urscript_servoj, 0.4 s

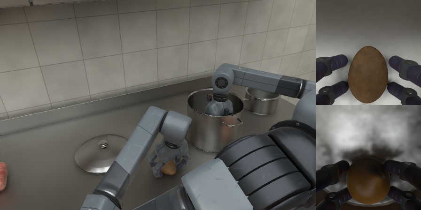R joints 57 40 -62 94 -114 97 -41, 584 -105 45, 0 0 -100, -4 -100 0, 49, tips 23 -36 176, 22 32 176, -22 37 176, -22 -32 176. L joints 18 57 -31 126 -135 84 -41, 515 169 31, 36 -5 -93, 2 -100 6, 59, tips 22 39 176, 22 -40 176, -22 -40 176, -22 40 176. Torso joints 710. Camera -105 462 699, 80 -33 -50, -40 -92 -2
servoj([0.9972, 0.6916, -1.0838, 1.6323, -1.9979, 1.6879, -0.7214]) # right
rq_move(173) # right
set_thumb([0.023, -0.036, 0.176]) # right
set_index([0.022, 0.032, 0.176]) # right
set_middle([-0.022, 0.037, 0.176]) # right
set_ring([-0.022, -0.032, 0.176]) # right
servoj([0.3119, 0.9883, -0.5451, 2.2005, -2.3563, 1.4653, -0.7234]) # left
rq_move(155) # left
set_thumb([0.022, 0.039, 0.176]) # left
set_index([0.022, -0.040, 0.176]) # left
set_middle([-0.022, -0.040, 0.176]) # left
set_ring([-0.022, 0.040, 0.176]) # left
set_torso([0.710])

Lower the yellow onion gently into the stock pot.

servoj([1.0401, 0.6916, -1.0325, 1.6646, -1.9630, 1.7727, -0.7079]) # right
rq_move(136) # right
set_thumb([0.023, -0.045, 0.176]) # right
set_index([0.022, 0.046, 0.176]) # right
set_middle([-0.022, 0.046, 0.176]) # right
set_ring([-0.022, -0.047, 0.176]) # right
servoj([0.3098, 0.9881, -0.5466, 2.1991, -2.3587, 1.4622, -0.7234]) # left
rq_move(181) # left
set_thumb([0.022, 0.030, 0.176]) # left
set_index([0.022, -0.032, 0.176]) # left
set_middle([-0.022, -0.032, 0.176]) # left
set_ring([-0.022, 0.032, 0.176]) # left
set_torso([0.711])
